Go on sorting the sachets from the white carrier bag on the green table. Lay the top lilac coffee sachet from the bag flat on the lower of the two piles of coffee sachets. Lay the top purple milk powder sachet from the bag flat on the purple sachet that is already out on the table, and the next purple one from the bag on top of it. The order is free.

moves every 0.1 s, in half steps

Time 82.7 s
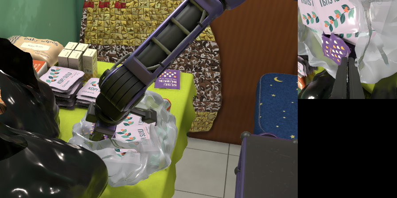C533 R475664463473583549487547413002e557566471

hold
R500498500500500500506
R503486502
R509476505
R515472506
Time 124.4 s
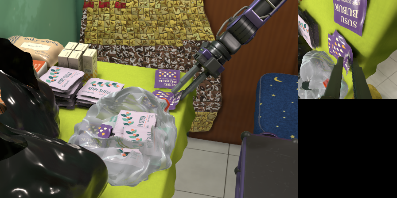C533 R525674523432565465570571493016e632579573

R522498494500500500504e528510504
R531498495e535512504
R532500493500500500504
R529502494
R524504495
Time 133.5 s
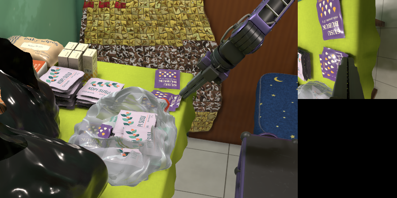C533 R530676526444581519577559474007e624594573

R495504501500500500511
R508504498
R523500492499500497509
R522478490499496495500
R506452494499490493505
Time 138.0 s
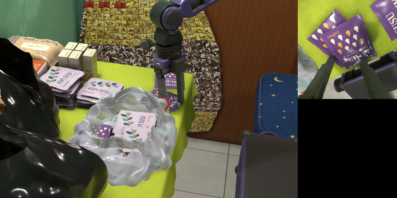C533 R523677516512598487575499566053e590585559

hold
hold
hold
hold
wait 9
R497522498
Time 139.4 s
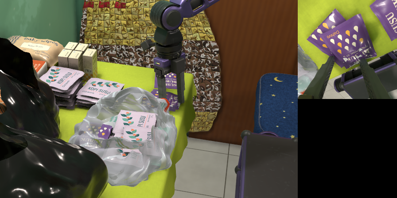C533 R523677516512598487575499566052e590585559

hold
hold
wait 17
R497518498
R497514498499500502508
hold
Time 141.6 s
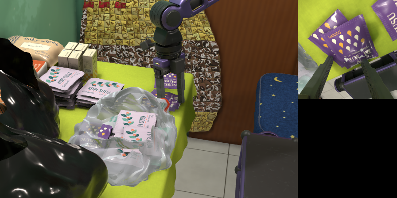C533 R523677515512598487575499566060e590585559

R498514499499500502508
hold
R499514502499500502508
R497514501
R499514502499500502506
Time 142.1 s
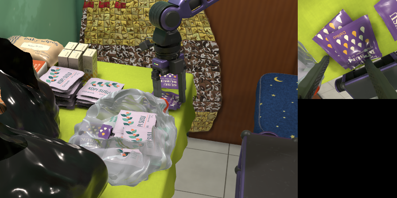C533 R522677515512598487575499566079e590585558

hold
hold
R499514502
hold
hold
hold
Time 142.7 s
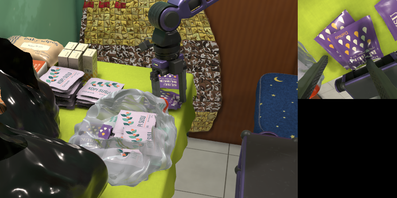C533 R522677515513598488575498566080e589585558

hold
hold
hold
hold
hold
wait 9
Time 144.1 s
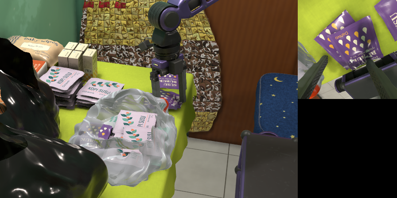C533 R522677515513599488575498566080e589585558

hold
hold
hold
hold
hold
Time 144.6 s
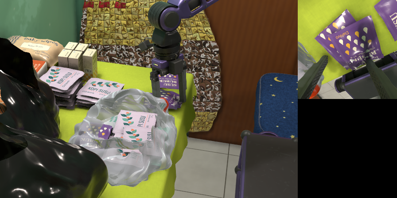C533 R522677515513598488575498566080e589585558

hold
hold
hold
hold
hold
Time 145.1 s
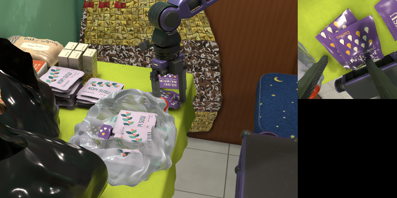C533 R522677515513599488575498566080e589585558

hold
hold
hold
hold
hold
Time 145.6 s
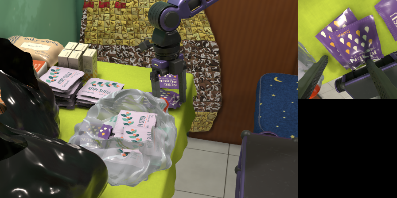C533 R522677515512599488575498566080e589585558

hold
hold
hold
hold
hold
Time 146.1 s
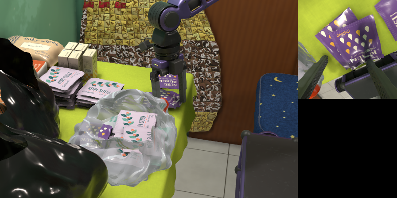C533 R522677514513598488575498566080e589585558

hold
hold
hold
hold
hold
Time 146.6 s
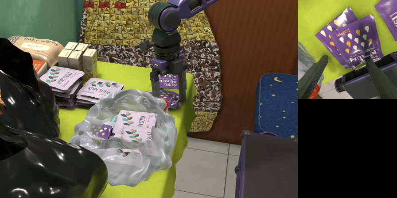C533 R522677514513598488575498566080e589585558

hold
hold
hold
hold
hold
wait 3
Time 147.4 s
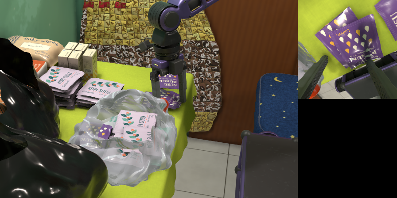C533 R522677514513598488575498566080e589585558

hold
hold
hold
hold
hold
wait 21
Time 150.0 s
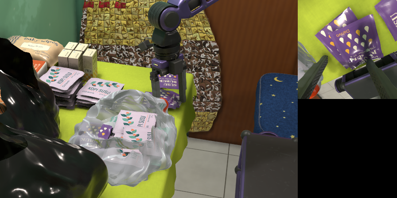C533 R522677515512599488575498566080e589585558

hold
hold
hold
hold
hold
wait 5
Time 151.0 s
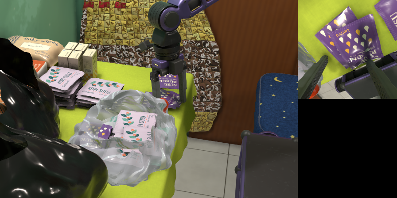C533 R522677515513598488575498566080e589585558

hold
hold
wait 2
R499506502
R499500502
R499492502
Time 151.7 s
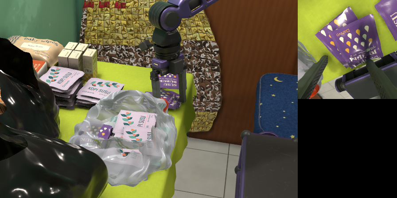C533 R522677514512598487575499566080e589585558

R501484503499500502494
R501482503
R502482504499500502484
R504488505
R505494503
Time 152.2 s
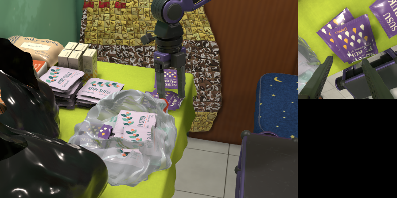C533 R523673515511599487575500566060e591582559

R502498501
hold
hold
hold
hold
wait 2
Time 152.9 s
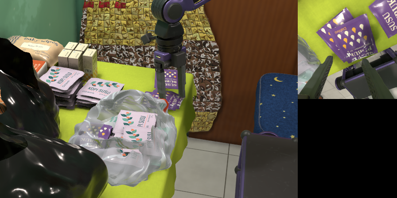C533 R523673516511599487575500566060e592582559

hold
hold
hold
hold
hold
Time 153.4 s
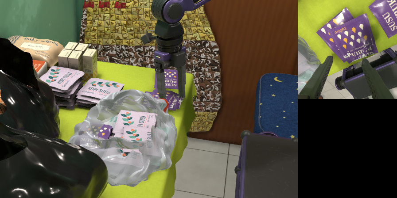C533 R523673516511599487575500566060e592582559

R499504502501508498494
R499508502502516497488e498508499
R499510502502518497500
R499508502502518497500
R497508501501512498500
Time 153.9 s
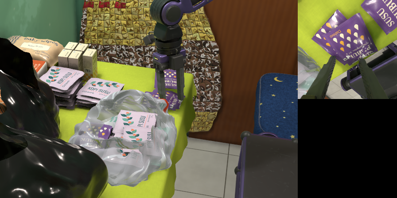C533 R523675516512598487584497554048e591583559

R498510499
R500508500
hold
hold
hold
R501504498
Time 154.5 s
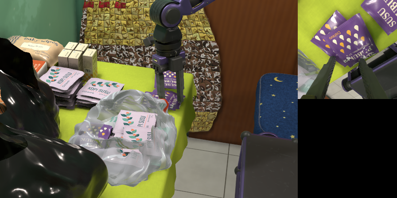C533 R522676516512598487584497554048e591584559

R501508498
R500510500
R500510500
R500510500
R500514500
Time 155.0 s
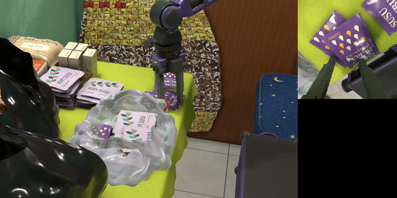C533 R522677516512598487584497554047e590584558

R502516501
R502518501
hold
hold
hold
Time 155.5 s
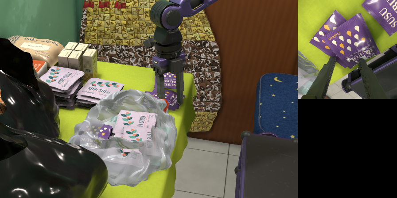C533 R522677516511598487584498554047e590584558

hold
hold
hold
R500518500
hold
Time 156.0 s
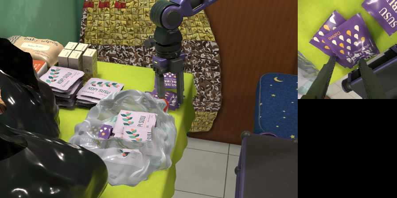C533 R523677516511598487584498554047e590584559

hold
hold
hold
hold
hold
hold
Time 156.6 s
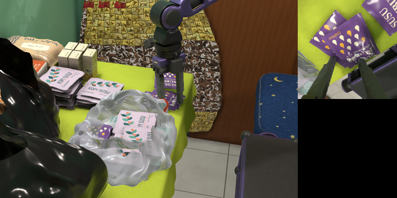C533 R523677516511598487584498554047e590584558

hold
hold
hold
hold
hold
hold
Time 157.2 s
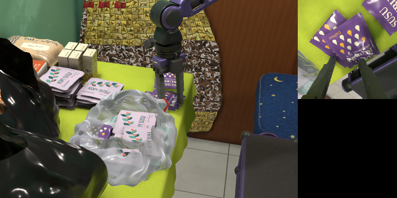C533 R523677516511598486584498554047e590584558

hold
hold
hold
hold
hold
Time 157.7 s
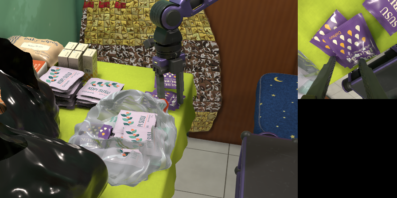C533 R522677516511598486584498554047e590584558

hold
hold
hold
hold
hold
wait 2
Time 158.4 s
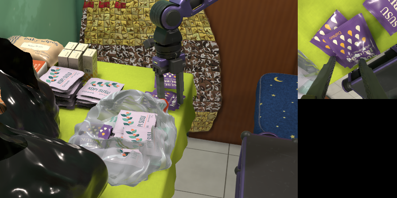C533 R522677515511598486584498554048e590584558

hold
hold
hold
hold
hold
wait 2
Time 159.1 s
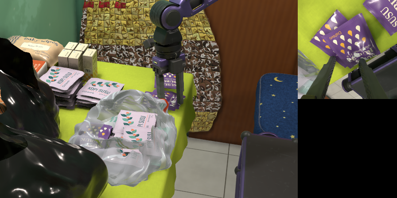C533 R522677515511598486584498554048e590584558

hold
hold
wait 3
R504518505501502498503
hold
R506518506500500500500
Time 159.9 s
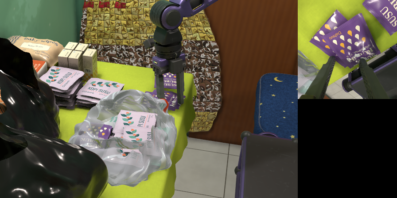C533 R522677515511598486584498554050e590584558

R504518505500500500505
R506518506
R508516507
hold
R508516507501500498504
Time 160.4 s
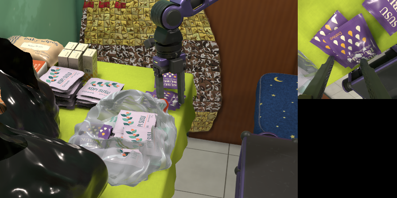C533 R523677516511598486584498554056e591584559

hold
R508516507
hold
hold
hold
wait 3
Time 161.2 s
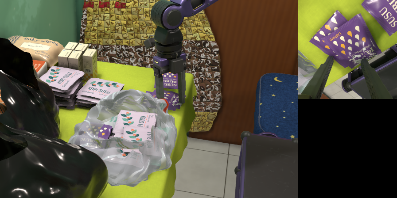C533 R523677516511598486584498554057e591584559

hold
hold
hold
hold
hold
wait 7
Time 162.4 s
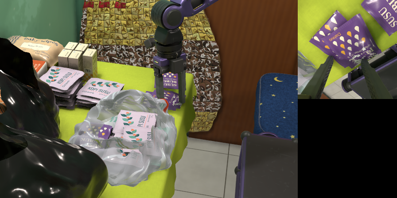C533 R523677516511598486584498554057e591584559

hold
hold
hold
hold
hold
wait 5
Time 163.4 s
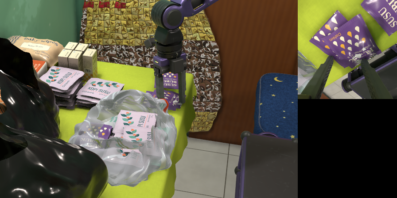C533 R523677516511598486584498554057e591584559

hold
hold
hold
hold
hold
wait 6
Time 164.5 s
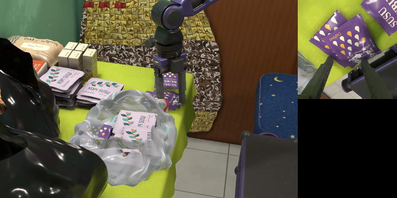C533 R523677516511598486584498554057e591584559

hold
hold
hold
hold
hold
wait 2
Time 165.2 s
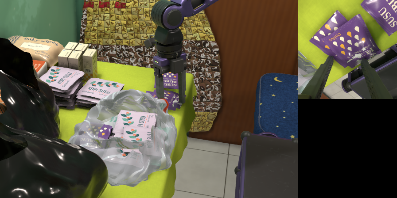C533 R523677516511598486584498554057e591584559

hold
hold
hold
hold
hold
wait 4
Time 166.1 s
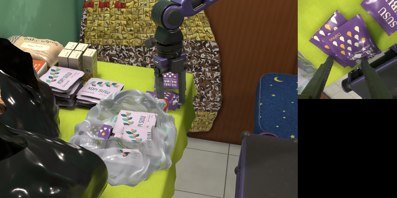C533 R523677516511598486584498554057e591584559

hold
hold
hold
hold
hold
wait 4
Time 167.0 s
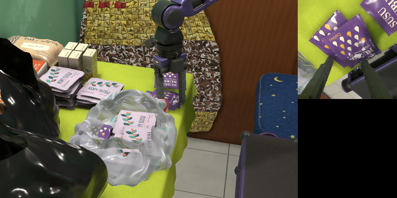C533 R523677516511598486584498554057e591584559

hold
hold
hold
hold
hold
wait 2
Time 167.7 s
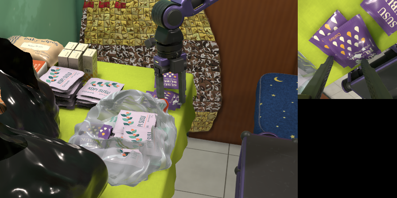C533 R523677516511598486584498554057e591584559

hold
hold
hold
hold
hold
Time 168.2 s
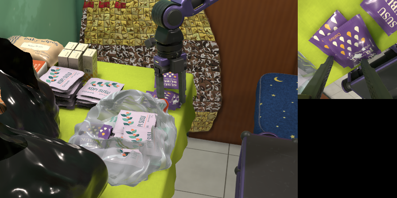C533 R523677516511598486584498554057e591584559

hold
hold
hold
hold
hold
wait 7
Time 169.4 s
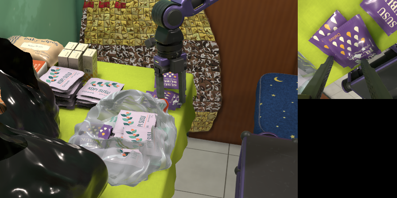C533 R523677516511598486584498554057e591584559

hold
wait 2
R503508499
R499500497
R499492497e500502500
R501482498500500500505
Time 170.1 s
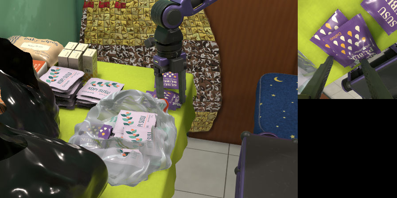C533 R523676516511598486584498554058e591584559

R510472503497504505500
R515464506496508511503
R515472506492514518500
R512488502489518524500
R511496504487520527500
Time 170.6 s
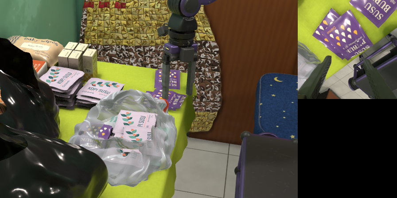C533 R526670517497598481588512545065e604579565

R510498503486520529504e578514533
R508500502486520529500e575524529
R508500502487520527500e576518525
R509500505485520526500
R509500505487520527505
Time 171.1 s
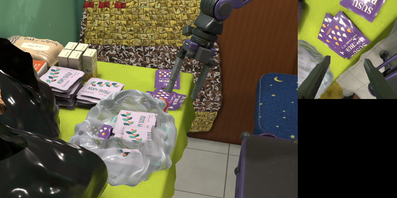C533 R529670518467590472588540525069e624584573

R509500505487520527500
R510500503487518527500e572538511
R509502505487518527500
R509502505487520527504
R509506505487520527500
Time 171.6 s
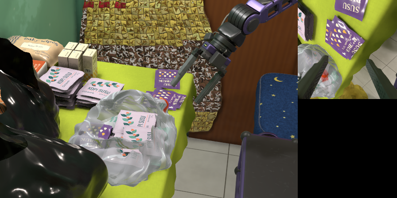C533 R531670519440574470577564502078e644595575

R507510508487520527500
R500522509489516524500
R495536509492512518500
R490546506497508510500
R486546504
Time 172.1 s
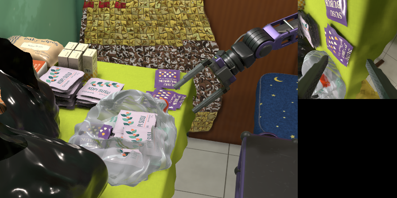C533 R531677520423558473563577487078e659621569

R492530502500500500500
R497512501
hold
hold
hold
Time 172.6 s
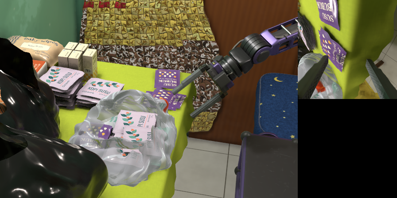C533 R530680521424559473563576486078e658622569

R501504498
R506504497
R506500497
hold
hold
hold
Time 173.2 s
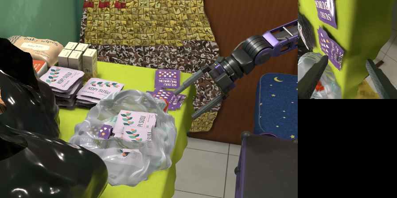C533 R531681520423558473563577487078e660623568

R498500496496500486500
R496498491493500473500
R495502488494500471500e441450522
R496506491497500477500e454468513
R498510496
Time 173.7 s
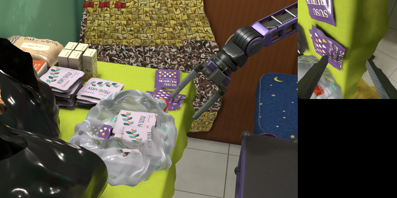C533 R530681518435571471576563484078e649613573

R498512499499500497500
hold
hold
hold
hold
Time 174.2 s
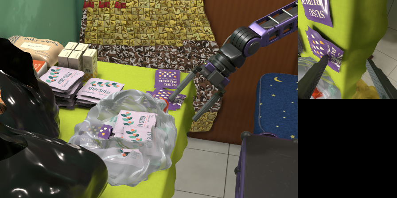C533 R530683518436571471577562483078e648613573

hold
hold
hold
hold
hold
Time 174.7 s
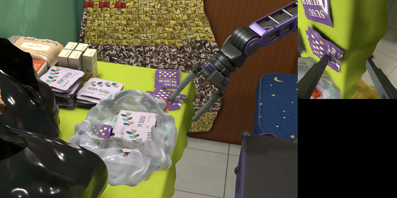C533 R530683518436571471577562483078e648613573

hold
hold
hold
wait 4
R500502500
hold
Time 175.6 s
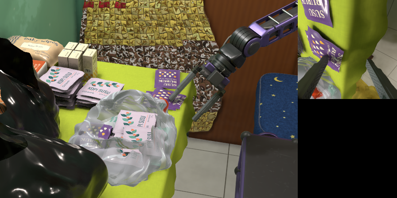C533 R530683518436571471577562483078e648613573

hold
hold
hold
R500500500
hold
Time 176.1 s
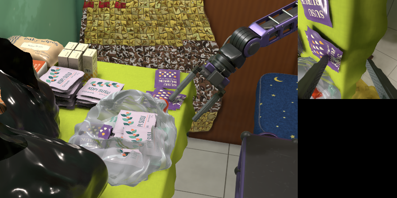C533 R530683518436571471577562483078e648614573

hold
hold
hold
hold
hold
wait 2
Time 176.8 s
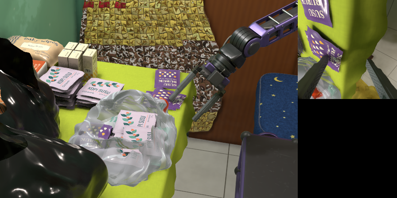C533 R530683518436571471577562483078e648613573

hold
hold
hold
hold
hold
hold
